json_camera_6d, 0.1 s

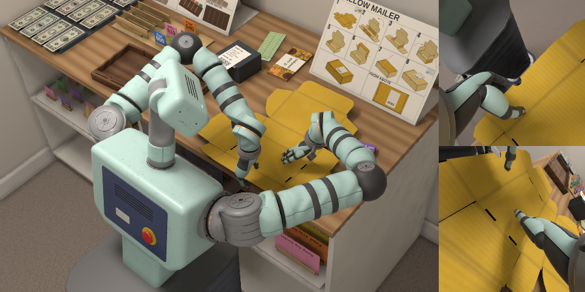R 263 67 1855, 30 78 55, -69 -22 69, 27, tips 47 87 62, 24 120 82, 3 132 82. L 95 80 1814, 43 25 87, 51 -86 -1, 33, tips 13 -18 105, 18 -64 105, 3 -62 106. Base. Camera 2230, -8 -69 -72
{"right": {"position": [0.263, 0.067, 1.855], "rotation": [-0.663, 0.581, -0.472, -0.687, -0.222, 0.692], "gripper": 0.027, "thumb": [0.047, 0.087, 0.062], "index": [0.024, 0.120, 0.082], "middle": [0.003, 0.132, 0.082]}, "left": {"position": [0.095, 0.080, 1.814], "rotation": [-0.743, -0.449, 0.496, 0.514, -0.858, -0.006], "gripper": 0.033, "thumb": [0.013, -0.018, 0.105], "index": [0.018, -0.064, 0.105], "middle": [0.003, -0.062, 0.106]}, "base": [0.000, 0.000, 0.000]}

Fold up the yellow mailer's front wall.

{"right": {"position": [0.264, 0.073, 1.862], "rotation": [-0.664, 0.577, -0.475, -0.672, -0.182, 0.718], "gripper": 0.025, "thumb": [0.047, 0.087, 0.063], "index": [0.021, 0.118, 0.082], "middle": [0.004, 0.130, 0.085]}, "left": {"position": [0.099, 0.081, 1.821], "rotation": [-0.743, -0.445, 0.500, 0.519, -0.855, 0.011], "gripper": 0.029, "thumb": [0.013, -0.017, 0.104], "index": [0.017, -0.059, 0.105], "middle": [0.003, -0.060, 0.105]}, "base": [0.000, 0.000, 0.000]}
